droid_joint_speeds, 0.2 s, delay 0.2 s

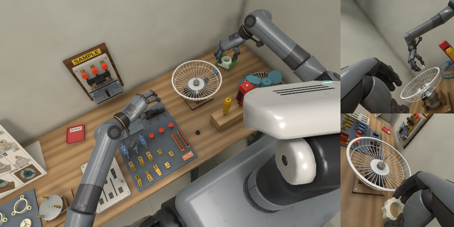R joints 21 58 -7 89 87 -78 -49, 573 -390 172, 0 0 -100, 53 85 -1, 42, tips 16 16 123, 26 74 125, 6 75 124, -14 42 56. L joints 16 53 -29 121 104 -30 -49, 509 27 220, 24 -64 -73, -25 69 -68, 40, tips 17 -18 124, 26 -75 125, 6 -75 124, -13 -40 67. Torso joints 722. Base. Camera 58 140 928, 47 -18 -87, -50 -86 -9

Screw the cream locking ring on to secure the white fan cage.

[0.05, -0.05, -0.09, 0.36, -0.13, 0.03, 0.42, 0.72, 0.000, 0.000, 0.000, 0.000, 0.000, 0.000, 0.000, 0.000, 0.000, 0.000, 0.000, 0.000, 0.00, 0.00, 0.00, 0.00, 0.00, 0.00, 0.00, 0.58, 0.000, 0.000, 0.000, 0.000, 0.000, 0.000, 0.000, 0.000, 0.000, 0.000, 0.000, 0.000, 0.000, 0.000, 0.000, 0.00]
